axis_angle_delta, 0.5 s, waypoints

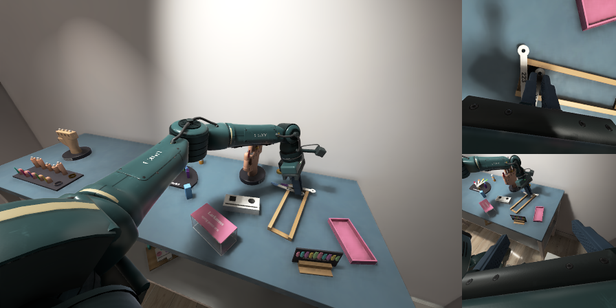R 285 -283 355, 60 57 -56, 74 -66 12, 110. L 604 114 29, 2 -35 -94, -100 -6 0, 10. Base. Head 35 31. Camera 103 52 440, 70 49 -51, 57 -82 0

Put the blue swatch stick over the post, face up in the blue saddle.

right position: 0.0 0.0 0.1
left position: 0.0 0.0 3.0; rotation: 0.71 -0.44 0.55 0.1; gripper: 0.0
base: 0.0 0.0 0.0
